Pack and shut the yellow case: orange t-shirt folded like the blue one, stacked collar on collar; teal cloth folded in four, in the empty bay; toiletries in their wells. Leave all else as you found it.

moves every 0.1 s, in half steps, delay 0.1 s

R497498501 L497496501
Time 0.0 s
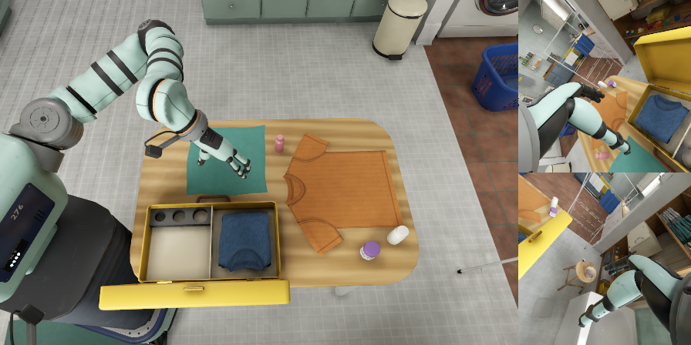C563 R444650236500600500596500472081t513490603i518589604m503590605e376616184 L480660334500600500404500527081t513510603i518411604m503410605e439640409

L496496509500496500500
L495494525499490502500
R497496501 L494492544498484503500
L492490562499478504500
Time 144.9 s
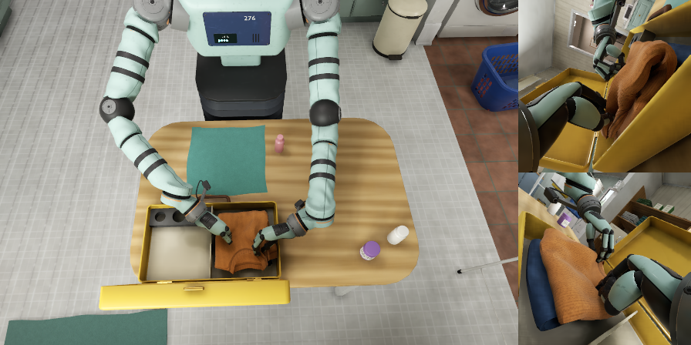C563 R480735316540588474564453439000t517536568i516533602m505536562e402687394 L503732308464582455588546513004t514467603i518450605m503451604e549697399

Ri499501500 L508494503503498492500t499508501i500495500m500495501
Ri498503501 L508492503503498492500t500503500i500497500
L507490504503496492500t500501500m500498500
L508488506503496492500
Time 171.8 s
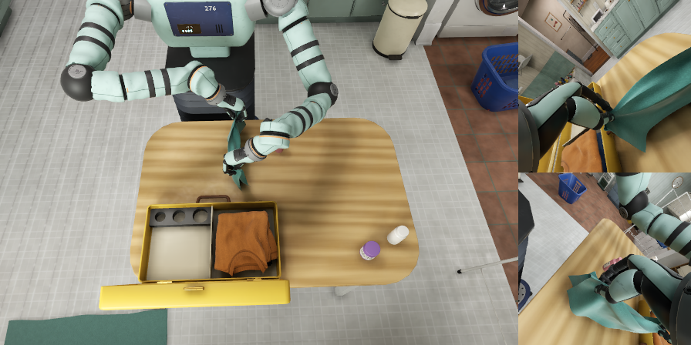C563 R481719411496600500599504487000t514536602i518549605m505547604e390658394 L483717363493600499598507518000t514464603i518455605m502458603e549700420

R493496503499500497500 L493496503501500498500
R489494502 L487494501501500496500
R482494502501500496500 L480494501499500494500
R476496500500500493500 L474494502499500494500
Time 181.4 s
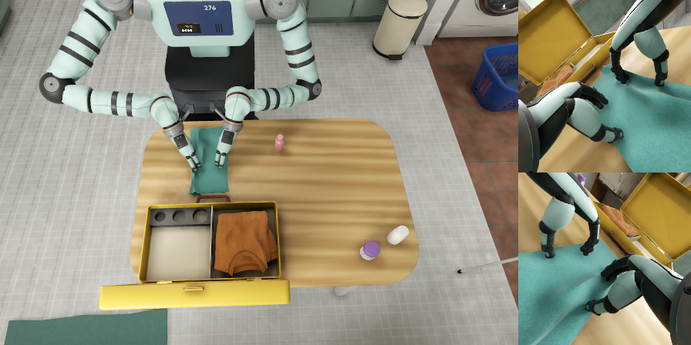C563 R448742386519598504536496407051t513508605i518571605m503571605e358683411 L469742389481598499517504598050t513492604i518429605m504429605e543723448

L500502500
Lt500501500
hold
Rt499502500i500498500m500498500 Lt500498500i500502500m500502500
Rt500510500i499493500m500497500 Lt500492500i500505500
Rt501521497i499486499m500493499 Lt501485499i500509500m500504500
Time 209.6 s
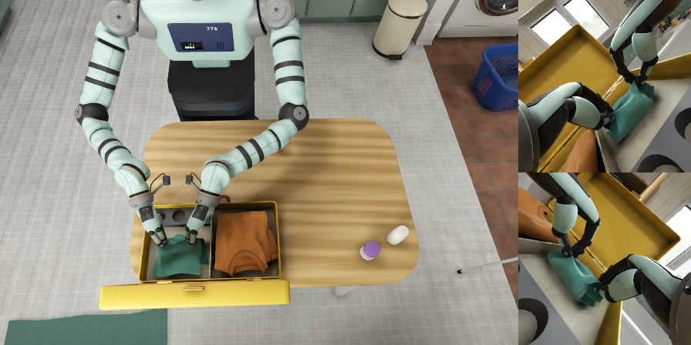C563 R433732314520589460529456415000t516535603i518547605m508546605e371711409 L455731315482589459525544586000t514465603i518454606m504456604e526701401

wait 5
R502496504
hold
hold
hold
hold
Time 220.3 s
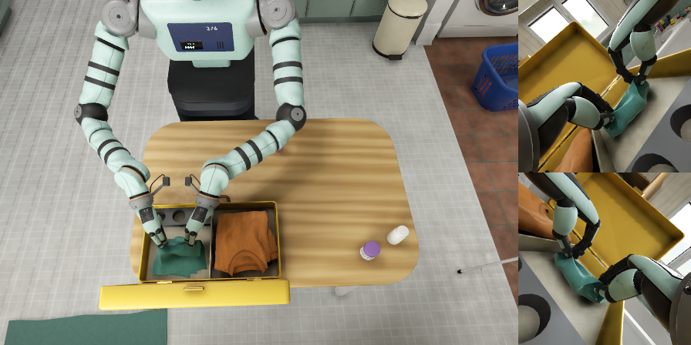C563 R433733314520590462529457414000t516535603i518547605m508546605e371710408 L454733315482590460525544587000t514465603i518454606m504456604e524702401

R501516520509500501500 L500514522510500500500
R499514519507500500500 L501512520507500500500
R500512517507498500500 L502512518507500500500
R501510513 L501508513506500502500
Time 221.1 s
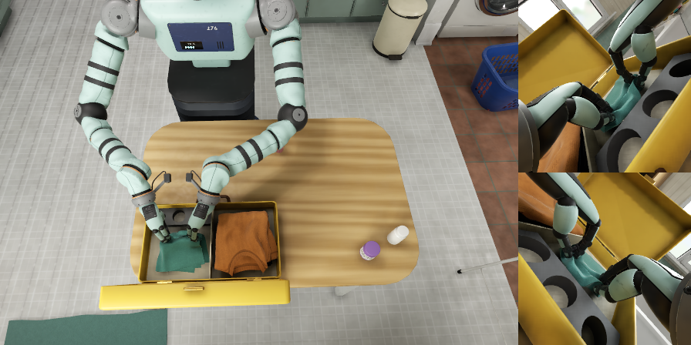C563 R433738320520593470529465411000t516535603i518547605m508546605e369711410 L454738320482593469525535590000t514465603i518454606m504456604e526704402

hold
R500500500497500501500 L499500494497500501500
R501502498 L498502489496500499500
R501504496496500499500 L498500489496500499500
R501502496496500499500t502533480 L498502489496500499500t504466479
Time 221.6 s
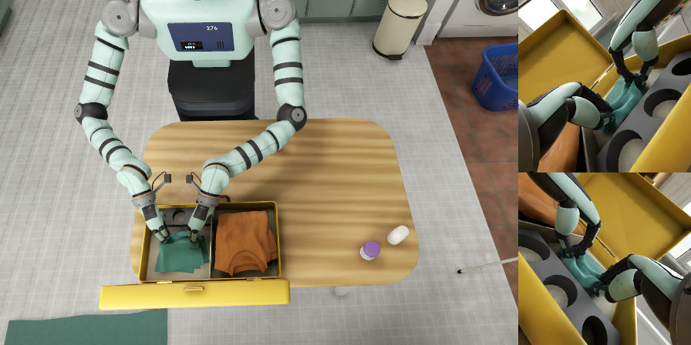C563 R433739319520593469529464412000t516535603i518547605m507546605e370712410 L454739319482593467525537590000t514465603i518454606m504456604e524704402

R501500498t500526486i498480490m497491495 L498502492t502474486i498520490m500507497
Rt498509496i499492496m497497498 L502500494t500490496i499508496m499500499
Rt496494501i500503500m497505501 Lt498506500i500496499m499493501
Rt496492501i500505500m498506501 Lt498509501i499495499m499492501
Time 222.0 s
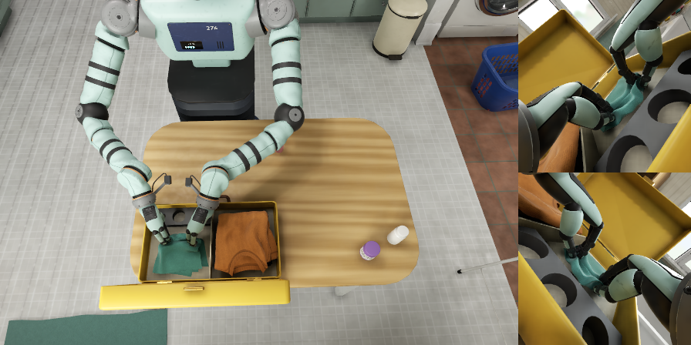C563 R433739319520592467529462412000t516534603i518547605m506546605e370712410 L453739317482592466525538589000t514465604i518453606m504456604e523704402

R502498501t496491501i500505500m498506500 L502498501t498510501i500494500m500493501
R502496501t498494501m499503500 Lt499508501i500496500
Rt500498500i500501500 Lt499506501i500499500m500499500
Rt500498500i500502500m500502500 Lt500508501i500498500m500498500
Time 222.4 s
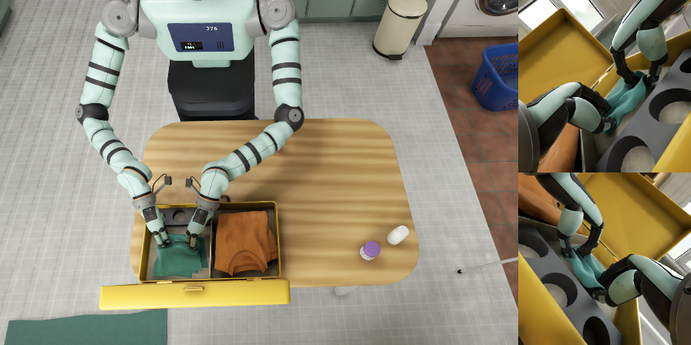C563 R433740318520592467529462412014t512526604i518552605m503552605e370712410 L453740316482592466525538589013t512473604i518448605m503447605e523704402

R501494506i500502500 L501496506
R501492506t500498500i500503500m500503500 L502494508t500509500i500497500m500497500e504494498
R500490507t501497500i500503500m500503500 L500490510502500501500t500508500i500497500m500497500
R502486508502500501500i500503500 L501486513504500501500t500508500i500497500m500497500
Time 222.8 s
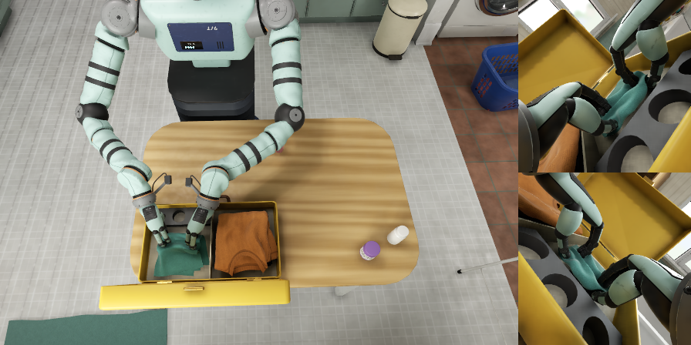C563 R433739319520592467529462412017t512524604i518554605m503554605e370712410 L453739317482592466525538589020t513477604i518446605m503445605e524703402

R500484510504500501500t500497500i500503500m500503500 L500484514504500501500
R500480510506500499500t500497500i500503500 L499480516504500501500t500499500i500497500m500498500
R500476510507500500500m500502500 L500478514507500500500t500496500
R500474510509500501500t500497500i500502500m500502500 L501474513507500500500t500498500i500497500m500497500
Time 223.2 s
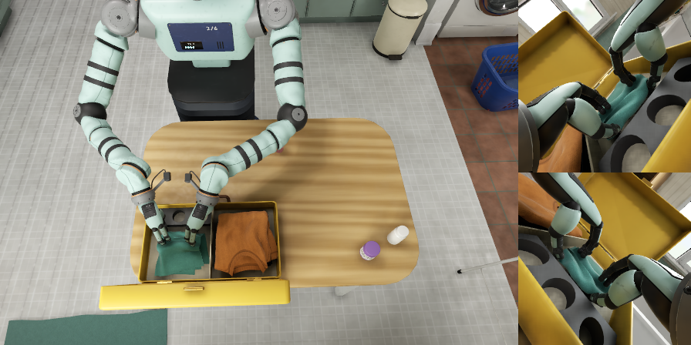C563 R433736320520593470529465411024t513521604i518558605m503558605e368711410 L453736320482593469524535590030t512484604i518442605m503442605e525702401

R500470510509500501500i500502500m500502500 L501470513507500500500
R500466510509500501500t500497500i500502500m500503500 L501466513509502501500t500502500i500497500m500497500
R497468508508498503500i500502500 L506468509508502498500
R494470508507496504500t500497500i500503500m500503500 L513470509508504496500t500503500i500497500m500497500
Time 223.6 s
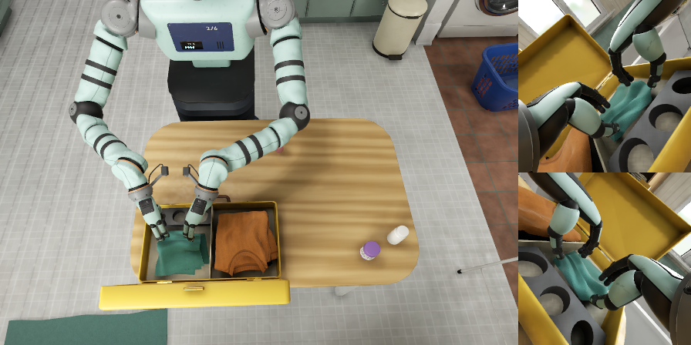C563 R433731322519595476529471409029t513518604i518560605m503560605e367707408 L453730322481595474525530592030t512482604i518439605m503439605e527699400

R490464510508494506500t500496500i500504500m500504500 L518466512509506494500t500503500i500497500m500497500
R485456512512492508500t500497500i500503500m500502500 L523458516513508492500m500497500
R484450513514490512500t500495500i500505500m500505500 L526450518514510490500t500505500i500496500m500495500
R480448518514488512500t500498500i500502500m500502500 L529448522515512488500t500503500i500498500m500497500
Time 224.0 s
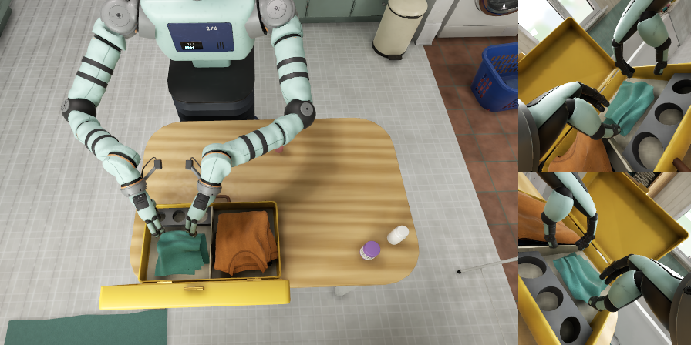C563 R430723324516597483535479409037t512515604i518564605m503564605e365701405 L457723325485597482530522593037t512485604i518436605m503436605e530694398

R480448523514486512500t500495500i500504500m500505500 L531450526513512487500t500505500i500496500m500496500e523454491
R480450525513486513500t500498500i500502500m500502500 L531452529512514486500t500502500i500498500m500498500
R480456525510486514500t500496500i500504500m500504500 L530456527511514488500t501504500i500496500m500497500
R481462524508488513500i500502500m500502500 L526462525510512490500t501502500i500498500
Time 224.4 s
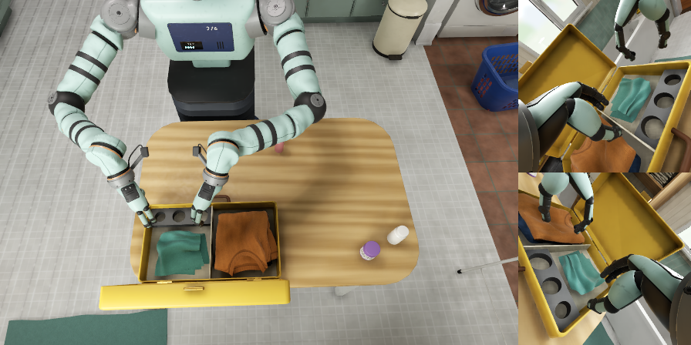C563 R426713329507600494545492411045t512511604i518568605m503568605e361691403 L464713330493599493540510591045t512490604i518432605m503432605e536684397

R487472520506492509500t500497500i500503500m500502500 L521470522508510491500t500503500i500497500m500498500
R490480515505494506500 L516478516507506493500
R496488509 L508488510t500501500
L502494504501502498500
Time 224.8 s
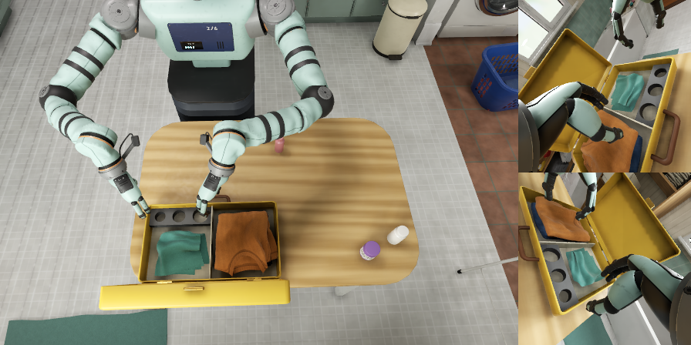C563 R422707333500600499552499414050t512508604i518571605m503570605e359685402 L469707334499600499547501588050t513492604i518429605m503430605e540679397

hold
hold
L497500493496498502500t500498500i500501500
L493502486493494503500t500492500i500505500m500502500
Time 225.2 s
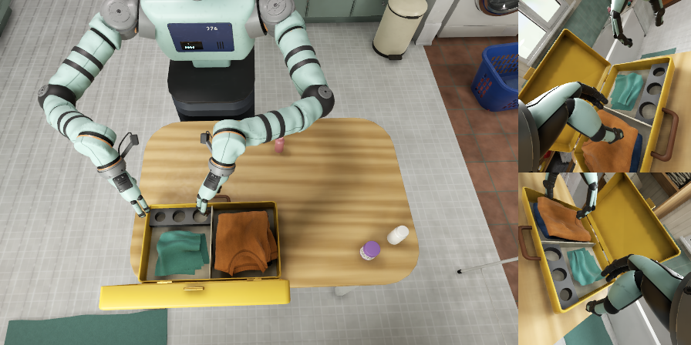C563 R422707333500600500552500414051t512508604i518571605m503571605e359685402 L469707334500600499548501588051t513492604i518429605m503429605e539679397

L490504476489492505500t500497500i500503500
L487508469484490506500t500495500i500505500m500505500
L485512465481488506500t500496500i500505500m500505500
L483516462481488506500t500493500i500508500m500507500
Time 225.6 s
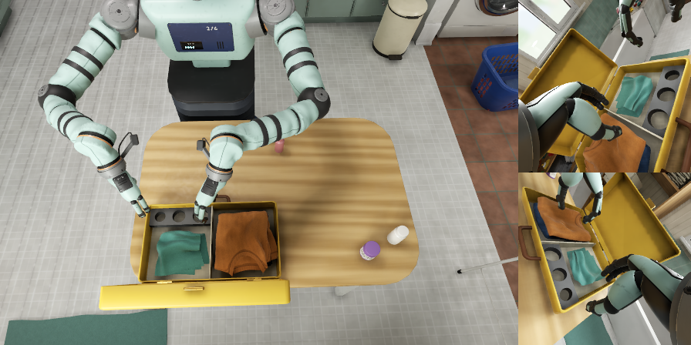C563 R422707334500600500552500414051t512508604i518571605m503571605e359685402 L466708329497600491543509590043t513488604i518433605m503432605e537681396

L484520463480486508500t500491500i500510500m500511500
L485522465480486508500t500493499i500504499m500503499
R501496503 L486524467478486507500t500501500i500501500m500501500
L488526468478486507500t500497500i500504500m500504500
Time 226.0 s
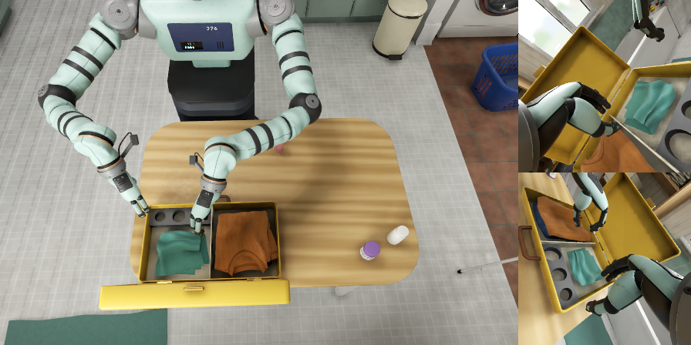C563 R422707333500600500552500414051t512508604i518571605m503571605e359685402 L462713318493597475531525592025t513479604i518442605m503441605e530688396

L489526471480486508500i500503501m500504501
L490528476480488508500i500504500m500505500
L491530477485492504500t500496500i500504500m500505500
L491532477t500496500i500505500m500506500
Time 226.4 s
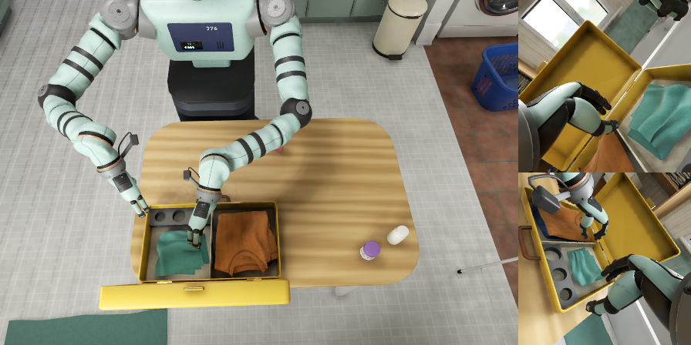C563 R422707334500600500552500414051t512508604i518571605m503571605e359685402 L460720311491592462521539590020t513477604i518445605m503445605e524694397

L493536478m500505500
L494538481t500496500i500505500m500506500
L494536484t500496500i500505500m500506500
L496534488t500496500i500505500m500506500
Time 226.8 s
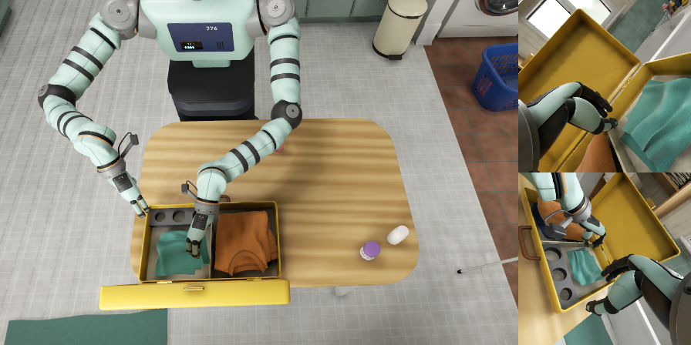C563 R422707334500600500552500414051t512508604i518571605m503571605e359685402 L458728306492591460520541589011t513473604i518450605m503450606e519695397

L498526492t500496500i500505500m500506500
L498520496t499496500i500506500
L501518498t499496500
L502516501t500496500
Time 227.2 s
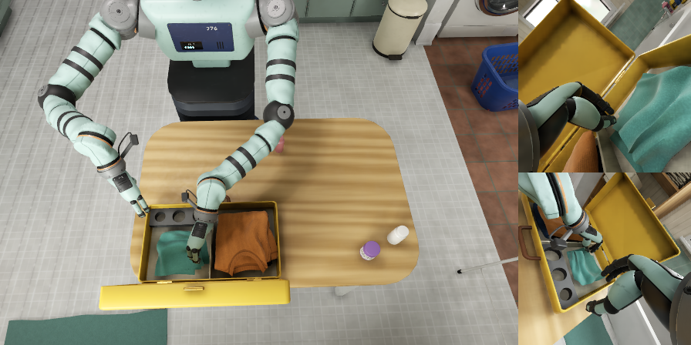C563 R422707334500600500552500414051t512508604i518571605m503571605e359685402 L457735303491591460520541589000t513469604i518456606m503457606e514696398

L503514502t500495499m500501499
L503512502t501489496i499509497m501504498
L501508503t503477488i498517492m501508495
L501506506t502483493i498513495m501505497
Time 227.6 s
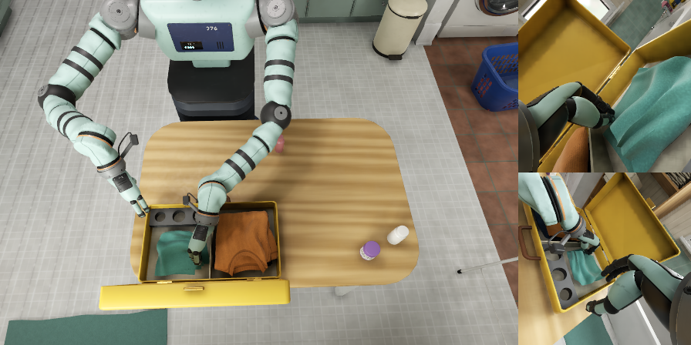C563 R422707334500600500552500414051t512508604i518571605m503571605e359685402 L457739303491591460520541589000t512464604i518458605m504459605e512697398

L501504506t505474486i497520490m501510495
Lt507468479i496525485m501513493
L502498504i495521486m501514492
Li496520487
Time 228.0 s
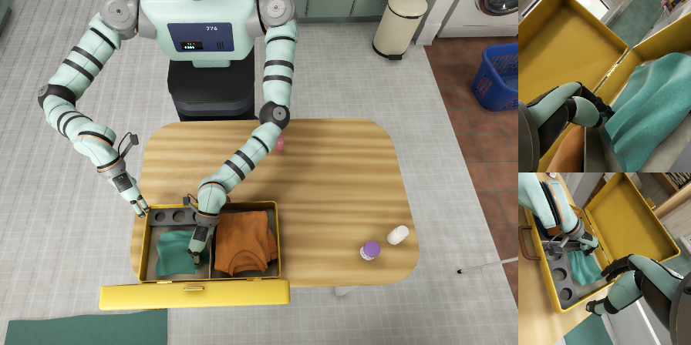C563 R422707334500600500552500414051t512508604i518571605m503571605e359685402 L457741303491591460520541589000t511460602i518464603m503461605e512698399

Lt507470480i497520487
hold
Lm502514492
Li497520486
hold
L502498504
Lt507470480
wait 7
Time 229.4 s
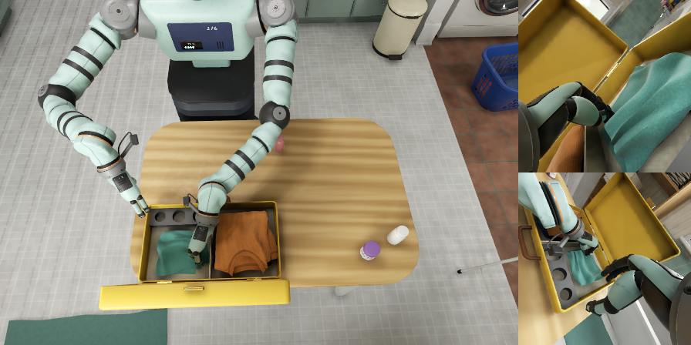C563 R422707334500600500552500414051t512508604i518571605m503571605e359685402 L457741303491591460520541589000t511456601i517464603m503461605e512698399

hold
Li497519487
Lt507474482
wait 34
L503500502
L503502502
L502502501
L501502498
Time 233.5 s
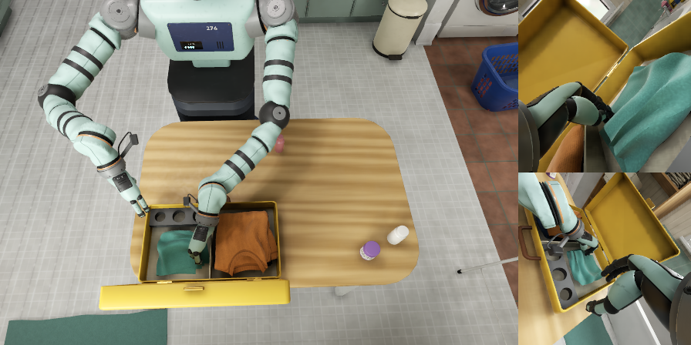C563 R422706334500600500552500414051t512508604i518571605m503571605e359685402 L457741303491591460520541589000t511455600i517465602m503462605e512698399

L502502494
L500502493
L498502492
L498502489
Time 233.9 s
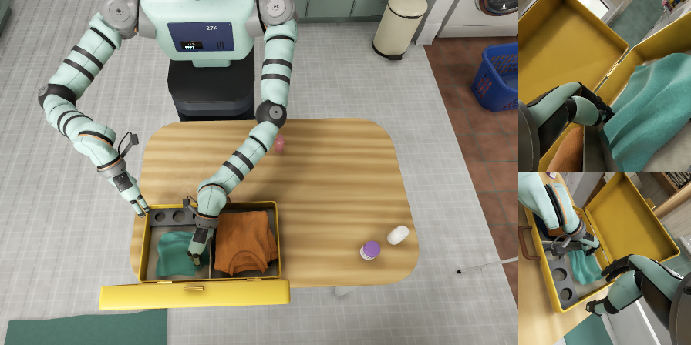C563 R422707334500600500552500414051t512508604i518571605m503571605e359685402 L456741301491591460520541589000t511455600i517465602m503463605e508696398

L498502489
L498502492
L500502493
L501502496
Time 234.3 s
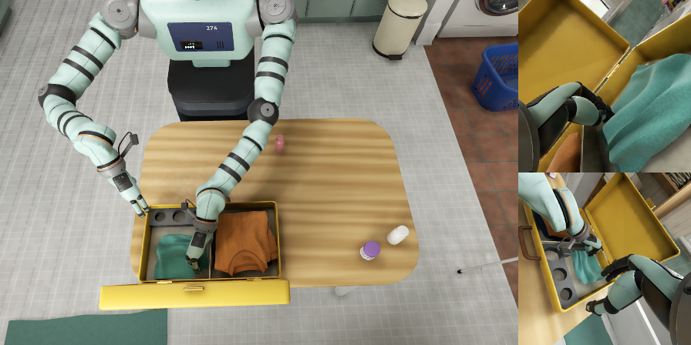C563 R422706334500600500552500414051t512508604i518571605m503571605e359685402 L456741298491591460520541589000t511455600i517465602m503463604e502693398

L501502496
hold
hold
hold
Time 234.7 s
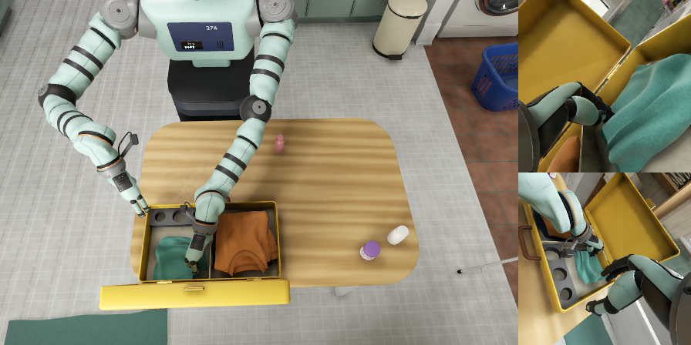C563 R422707334500600500552500414051t512508604i518571605m503571605e359685402 L455741297491591460520541589000t511455600i517465602m503463604e498692398

hold
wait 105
R507498493497498498500t501502500i500498500m500499500 L504502505499500504500
R515500486495498494500t501506500i500496500m500498500 L504502505500500507500
R522502479494498491500t500503500i500497500 L505500506499500512500
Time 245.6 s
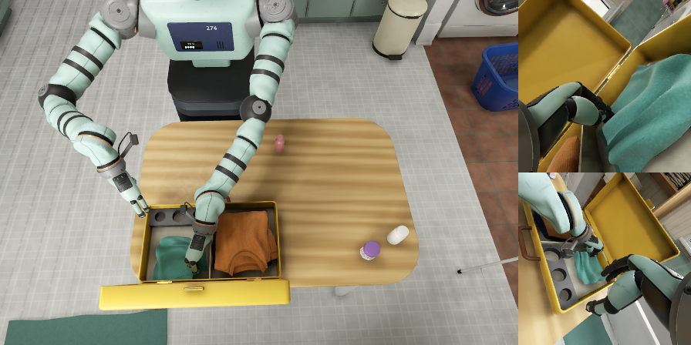C563 R422707333501600499552499415051t512508604i518571605m503570605e359685402 L455741297490591459520542589000t511455600i517466602m503463604e498692398

R529506471492498487500t500505500i500497500 L505500506500500514500
R531508468490496486500t501517498i499489499m500494499 L507500504500500517500
R532510466488496485500t500504500i500495500m500495500 L505500506499500519500
R532514466487496484500t500503500i500495500m500491500 L505500506499500519500
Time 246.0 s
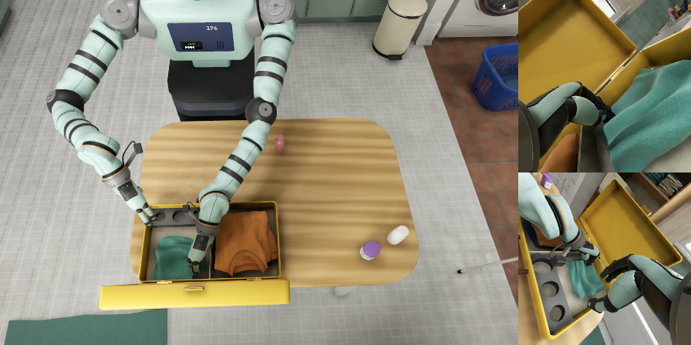C563 R428708326510599494554489416039t513515604i518565605m503568605e364689401 L455741297482590459515543589000t511455600i517466602m503463604e502694398

R530518467487496484500t499501501i500497501 L504500505500500517500
R527520468487498484500i500496500m500493500 L504502505501500513500
R527520468487498484500t500505500i500494500m500494500 L503502507499500509500
R524522468487496484500t500505500i500494500 L501502506499500504500
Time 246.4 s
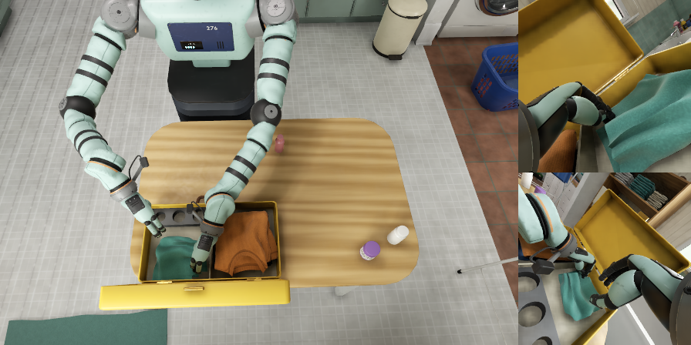C563 R436713317524596484553474420025t512521605i518559605m503558605e372696400 L456740297471586459510545589000t511454600i517465602m503463604e506696399

R522524471487496484500t500505500m500495500
R521524473487498484500t500504500i500495500m500495500 L501502506
R519526472488498485500t500505500i500494500m500495500
R518528474t500505500i500494500m500495500
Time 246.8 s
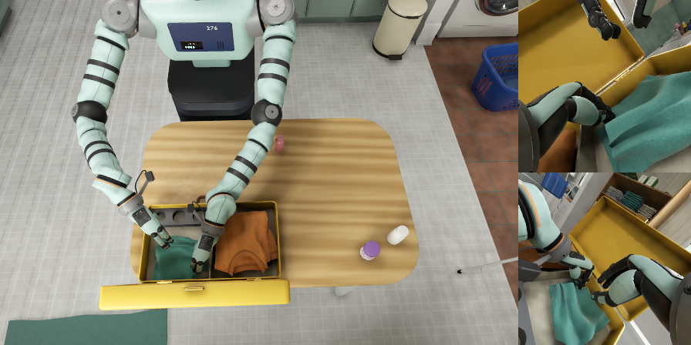C563 R440718311534591478552462424015t513526605i518553605m503553605e376700400 L456740297470586459509546589000t511454600i517465602m503463604e506696398

R517530475497500498500t500505500i500494500m500495500
R515534474t500505500i500494500m500495500
R514536476t500505500i500494500m500495500
R512536479t500506500m500495500
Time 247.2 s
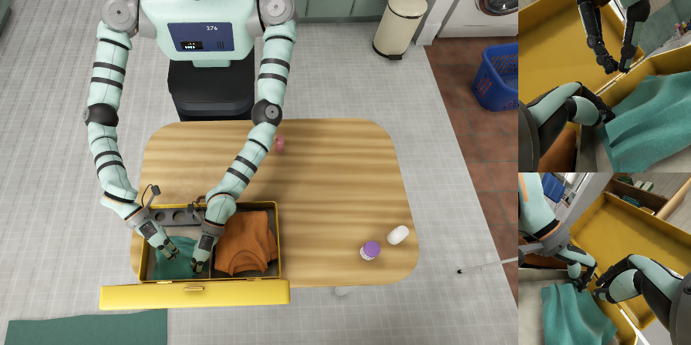C563 R444725305538589475551458425003t513531605i518546606m503547605e385701398 L456740297470586459509546589000t511454600i517465602m503463604e506696398

R510532482t501509497i499493498m501497499
R505526489t502521491i498485494m501493497
R504520493i499486494
R502518497t502514494i498490495m500495498
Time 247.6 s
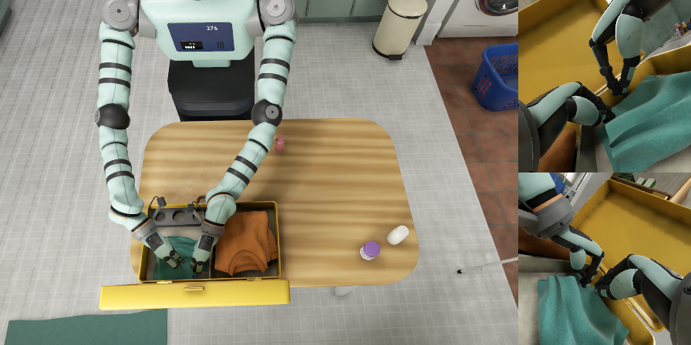C563 R446733300538589475551457425000t512537604i518542606m504542605e394699397 L456740297470586459509546589000t511454600i517465602m503463604e506696398

R501518498t501502499i499498499m500499500
R502518501t502501499i502498499m500499500
R499514504i502497499
R501506506
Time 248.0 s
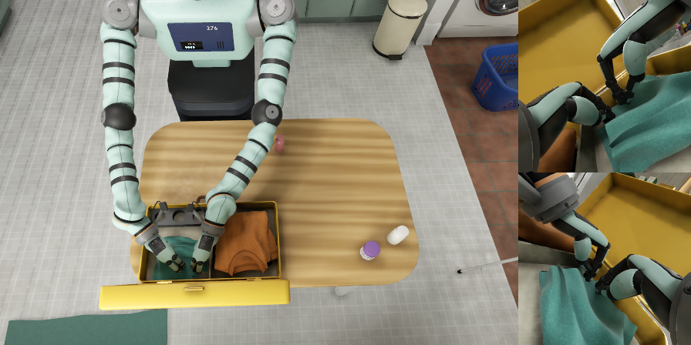C563 R446738299538589475551457425000t512536604i517543605m504542605e399698396 L456740297470586459509546589000t511454600i517465602m503463604e506696398

R499502504
R500498507i500498499
R501496513t501509497i499492497m500498499
R500496517t503523489i498483492m500493496
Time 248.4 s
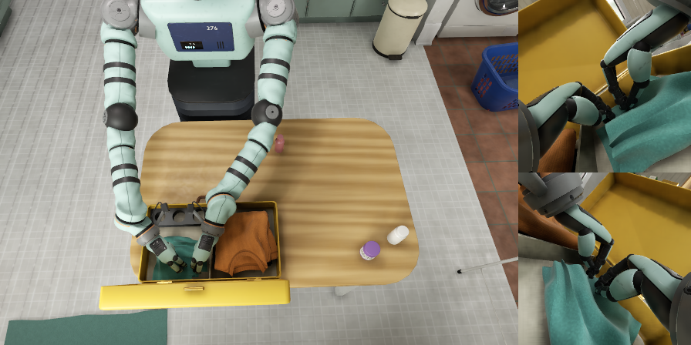C563 R446740299538589475551457425000t512536604i518543605m504541605e399698396 L456740297470586459509546589000t511454600i517465602m503463604e506696398

R503496521t506534478i496475485m501488492
R502496526t507533478i496475485
R504496527t507530479i498479487
R504496527i497479487
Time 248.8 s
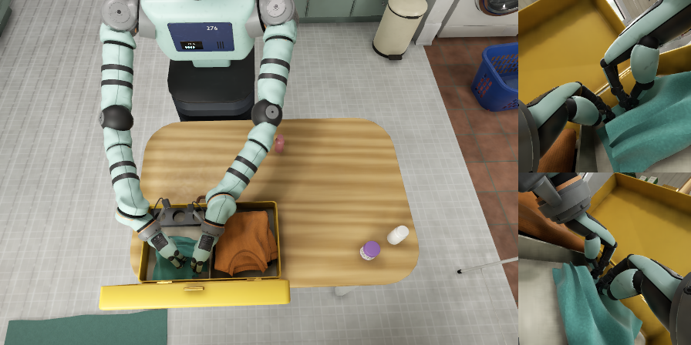C563 R447740303538589475551458425000t511542602i517537604m503541604e393704399 L456740297470586459509546589000t511454600i517465602m503463604e506696398

R504498527
R504498527t507530480i497479486
R504496527e480508508
R502498526e480506508
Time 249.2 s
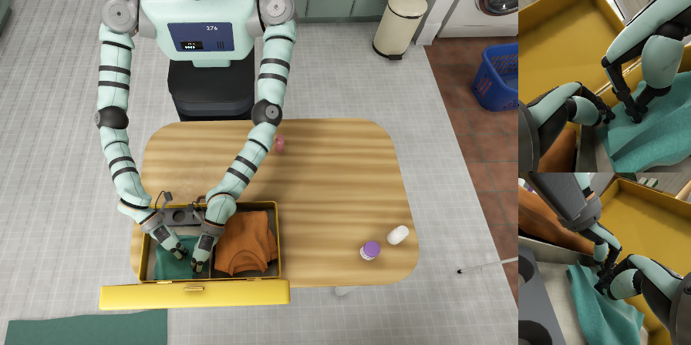C563 R448740308538589475551457425000t511542602i517537603m503541604e388708402 L456740297470586459509546589000t511454600i517465602m503463604e506696398

R502498526e484510509
R504498527
R502496526
R502498526
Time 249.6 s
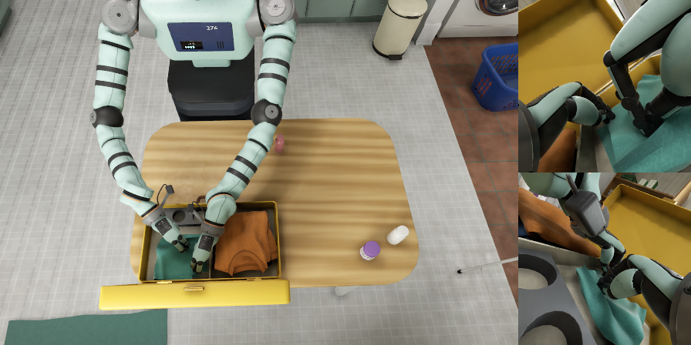C563 R448740313538589475551457425000t511542602i517536603m503541604e383711405 L456740297470586459509546589000t511454600i517465602m503463604e506696399

R500496524
R500496522
R502494518
R502494516
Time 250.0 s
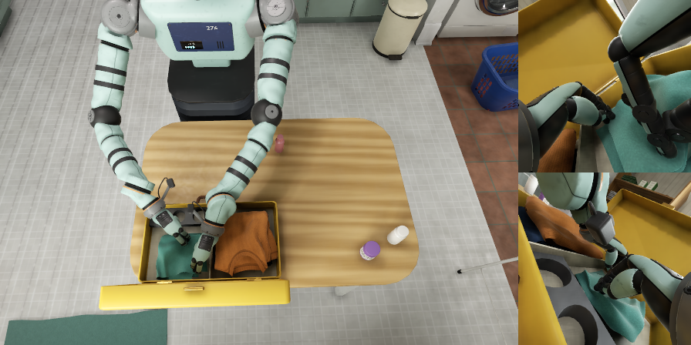C563 R448739318538589475551457425000t511542602i517536603m503541605e379713408 L456740297470586459509546589000t511454600i517465602m503463604e506696399

R500492510
R501494506
hold
hold
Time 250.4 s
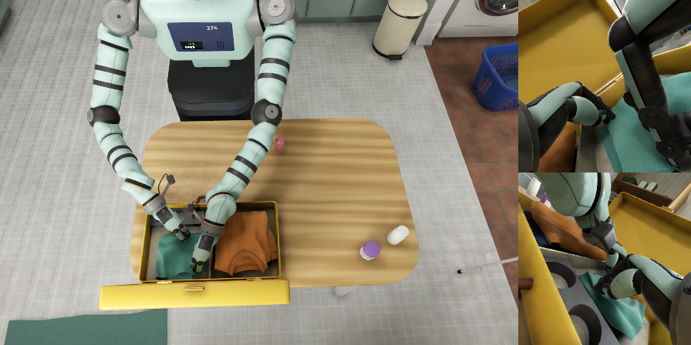C563 R448739320538589475551457425000t511542602i517536603m503541605e378714409 L456740297470586459509546589000t511454600i517465602m503463604e506696399

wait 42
R501492503 L501496506
R501484503 L501490506
R499478502 L502482508i497519488
R495476504t507529480i497480487 L502474511t506476483i497518488
